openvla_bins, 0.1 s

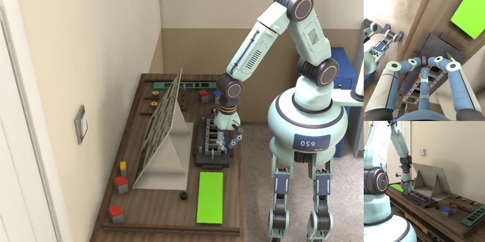R 164 89 1796, 0 84 54, -100 -5 7, 18, tips 0 -17 146, 15 9 147, -14 9 147. Base. Camera 1165, -3 -83 -56

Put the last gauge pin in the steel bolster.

123 118 138 128 131 130 35 128 128 128 128 128 128 128 128 128 128 128 128
